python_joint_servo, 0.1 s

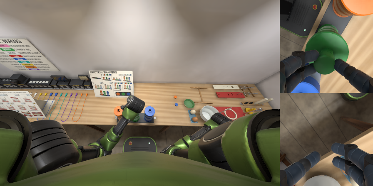R joints 59 -14 125 -34 -88 -126, 193 -520 165, 0 0 -100, 48 88 1, 16, tips 0 -17 145, 12 16 147, -12 16 147. L joints -43 -7 133 -36 -104 -131, 354 44 245, -2 -1 -100, 93 38 -2, 21, tips 0 19 144, 12 -19 145, -12 -20 146. Torso joints 784. Base. Camera 99 -1 924, 51 0 -86, 0 -100 0
right.servo_j([1.022, -0.249, 2.180, -0.585, -1.542, -2.193])
right.gripper.move(0.016)
right.move_thumb(0.000, -0.017, 0.145)
right.move_index(0.012, 0.016, 0.147)
right.move_middle(-0.012, 0.016, 0.147)
left.servo_j([-0.755, -0.119, 2.320, -0.625, -1.822, -2.279])
left.gripper.move(0.021)
left.move_thumb(0.000, 0.019, 0.144)
left.move_index(0.012, -0.019, 0.145)
left.move_middle(-0.012, -0.020, 0.146)
torso.move(0.784)
base.move(0.000, 0.000, 0.000)

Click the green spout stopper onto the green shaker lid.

right.move_thumb(0.000, -0.018, 0.146)
left.servo_j([-0.752, -0.118, 2.310, -0.630, -1.817, -2.283])
left.gripper.move(0.007)
left.move_thumb(0.000, -0.009, 0.130)
left.move_index(0.012, 0.008, 0.133)
left.move_middle(-0.012, 0.009, 0.132)
